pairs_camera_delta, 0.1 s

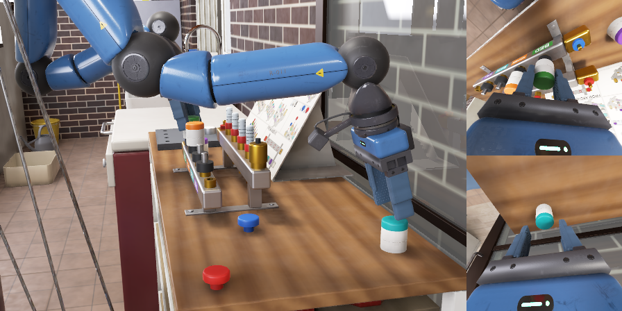R 246 72 835, 28 92 29, -18 -25 95, 58. L -101 -75 1252, 27 96 11, 49 -23 84, 39. Base. Camera 1261, -2 -97 -25

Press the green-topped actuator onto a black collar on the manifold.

R: position x=+2 y=+1 z=+1 rotation rx=+0.0 ry=+0.0 rz=+0.1 | L: position x=+0 y=+14 z=+4 rotation rx=+0.1 ry=-0.3 rz=+1.0 grip=-38 | base forward=+0 left=+0 turn_left=+0.0
